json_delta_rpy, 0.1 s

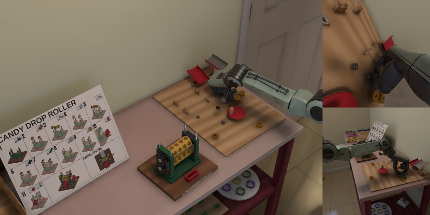R 700 -65 12, -3 -42 -91, 100 -7 1, 6, tips 22 37 129, 24 70 130, 8 54 75, -13 52 67. Base. Camera -197 1321 1358, 51 -56 -66, -74 -67 0

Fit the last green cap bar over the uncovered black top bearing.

{"arm": {"position": {"x": 0.2, "y": 0.2, "z": 0.5}, "rotation": {"roll": 0.0, "pitch": -0.1, "yaw": -1.2}, "grip": 0.00}}
